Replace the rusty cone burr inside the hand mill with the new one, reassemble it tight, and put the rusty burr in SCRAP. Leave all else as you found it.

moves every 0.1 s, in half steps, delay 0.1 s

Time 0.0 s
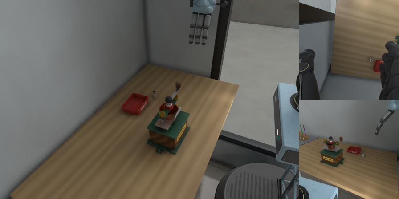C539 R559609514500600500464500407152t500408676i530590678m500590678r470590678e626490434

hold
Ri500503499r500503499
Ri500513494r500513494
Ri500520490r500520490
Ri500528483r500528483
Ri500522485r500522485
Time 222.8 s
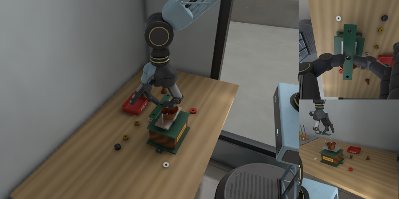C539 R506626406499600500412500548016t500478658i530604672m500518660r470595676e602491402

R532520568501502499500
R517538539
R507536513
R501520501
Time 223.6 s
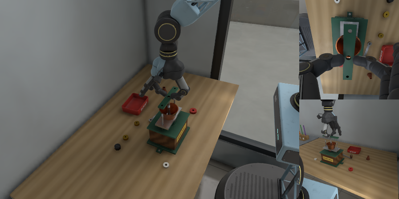C539 R512632418500600500413500548016t500478658i530604672m500518660r470594677e602491404

R501500501501500504500
R503502500504500507500
R503506500504500507500
R501510499
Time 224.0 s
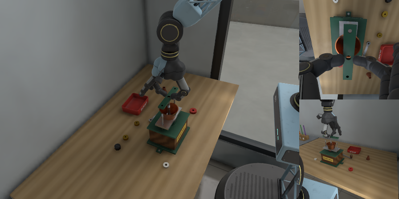C539 R512632418496600502413496548016t500478658i530604672m500518660r470594677e603490404

R500514500
R500514500
R500512500
R500510500
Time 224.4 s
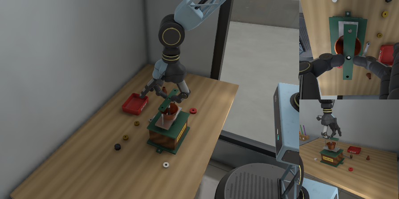C539 R512635418496600502413496548016t500478658i530604672m500518660r470594677e602491404

R500510500
R500510500
R500512500
R500512500
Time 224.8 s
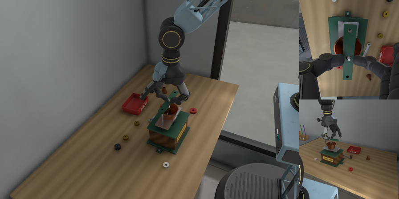C539 R512637418496600502413496548016t500478658i530604672m500518660r470594677e600491404

R500512500
R500512500
R500512500
R501512501
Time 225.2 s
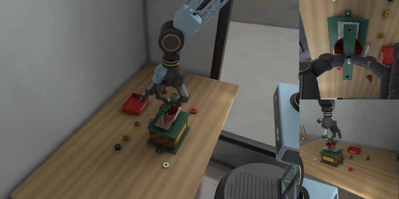C539 R512640418496600502413496548016t500478658i530604672m500518660r470594677e598492404

R501512501
R501512501
R500512500
R500512500
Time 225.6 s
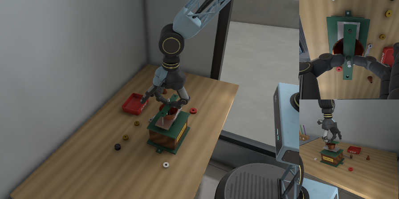C539 R512643418496600502413496548016t500478658i530604672m500518660r470594677e597493404

R500512500
R500512500
R500510500
R500510500
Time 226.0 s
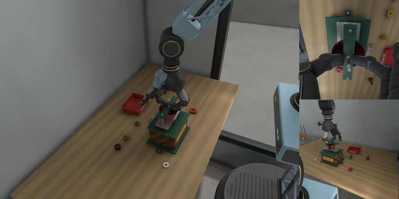C539 R512645418496600502413496548016t500478658i530604672m500518660r470594677e595494405

hold
hold
Rt500504498
R500502500500498500500t500502499m500496498
Rt500499500m500500501
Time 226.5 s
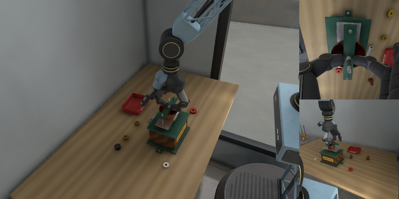C539 R512646418496600502412496548016t500478658i530604672m500518660r470594677e594494405

R500502500500500500500m500501500
Rt500499500
R500498500t500498500m500502500
R500478500t500497500m500503500
R500456500t500496500i500503498m500505500r500504498
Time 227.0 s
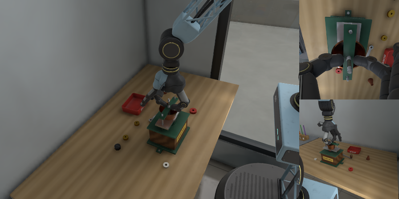C539 R512645418496600502412496548020t500476658i530604672m500520660r470594677e595493405

R501440501t500498500i500511492r500517491
R497438500i500511492r500520488
R480444500500496500500i500512491m500501500r500520487
R460458498499492499500i500511491r500514490
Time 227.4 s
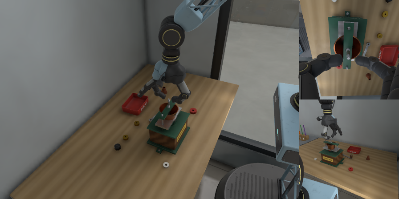C539 R511632418496600502412495547026t500474658i530615665m500524660r470613666e602491404

R435496498500488497500i500509493r500510492
R415532495500484497500r500506495
R407554495500480497500
R407556495499480499500r500502498
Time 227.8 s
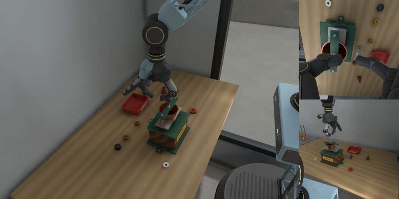C539 R495636417498600502407498538026t500474658i530624657m500524660r470624658e588497405

R408554497499482499500
R407556495499482499500
R408562497500482500500i500500499r500503497
R414568497499484501500
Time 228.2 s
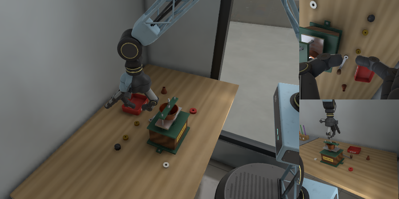C539 R477647416500600501403500525026t500474658i530624658m500524660r470622660e569508408

R425576497499486501500i500501499
R439586496499488501500
R455594498499490501500
R467594499500494503500
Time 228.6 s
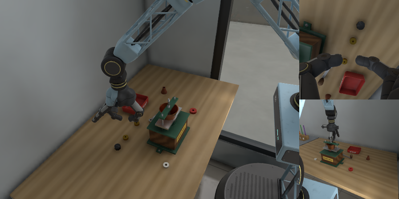C539 R463666415501600500401501516026t500474658i530625657m500524660r470622659e553522410

R483580500501496501500
R493560499
R500532500
hold
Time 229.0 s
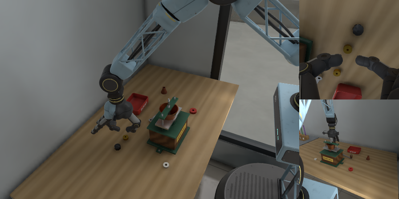C539 R461677415501600500401501515026t500474658i530625657m500524660r470622659e546530410

hold
hold
hold
R503514500
R504528499
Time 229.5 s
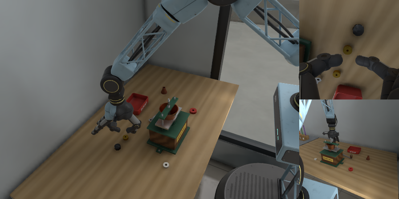C539 R462677415500600500401500515026t500474658i530625657m500524660r470622659e546530410

R504538499
R503534500
R501528501499500501500
R500524500
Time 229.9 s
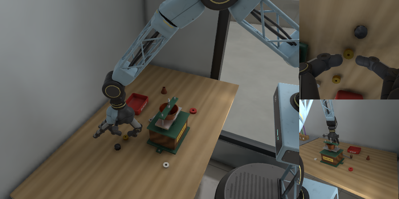C539 R462684415500600500401500515026t500474658i530625657m500524660r470622659e544533411

R500516500
hold
hold
hold
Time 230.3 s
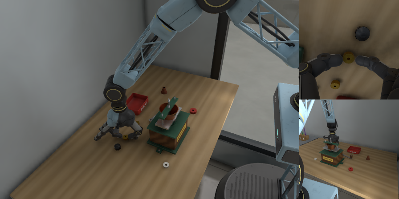C539 R462686415500600500401500515026t500474658i530625657m500524660r470622659e543534411

hold
Rt500502500m500498500r500503497
Rt500505500m500495500
Rm500495500
Rt500504500m500495500r500503497
Rt500503500m500495500
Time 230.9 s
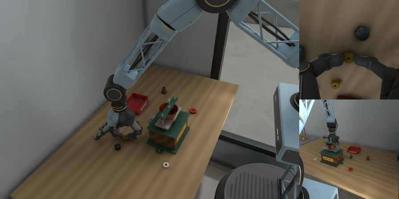C539 R462686415500600500401500515018t500478658i530625657m500519660r470621660e543534411

Rt500499500i500499501m500498499r500503497
Rt500501498i500496504m500495497r500501499
Ri500493506r500499501
R501496501t500503499i500493506m500495498r500497502
R503474500i500495504r500497502
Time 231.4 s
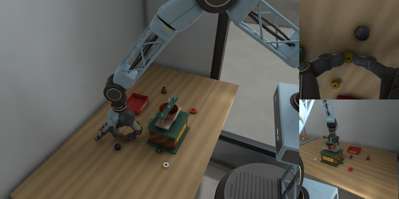C539 R462686415500600500401500515017t500478657i530620661m500518659r470619662e543534411

R503446500t500504499i500495504r500497502
R508414497500496500500i500495504m500494498r500493505
R518396496500490500500t500505498i500494504m500493497r500492505
R532388493500484500500i500495504m500492496r500492505
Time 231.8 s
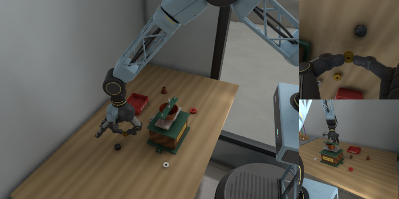C539 R463674415499600500401499513016t500478658i530614666m500518660r470613666e551525411

R545392488501480499500t500506497i500495503r500492505
R559402485500472497500i500494504r500492505
R569410484500468497500r500492505
R579422482499464499500i500495503r500493504
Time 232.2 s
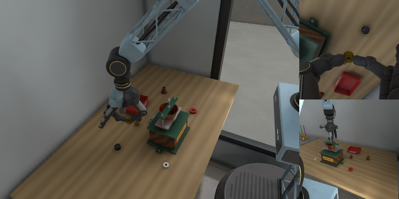C539 R473653412499600500400499497016t500478658i530607670m500518660r470603672e566511411

R583432478500462500500
R586444478501460499500
R586450481500458497500i500497501r500498501
R585456479500460497500
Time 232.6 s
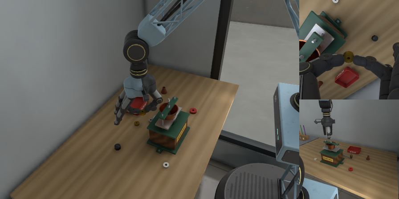C539 R490640408499600500404499471016t500478658i530603673m500518660r470598675e584499410

R579466482500462497500i500497501
R559494485500472497500i500495502r500499500
R537520491500482497500
R516526496i500495502r500499500
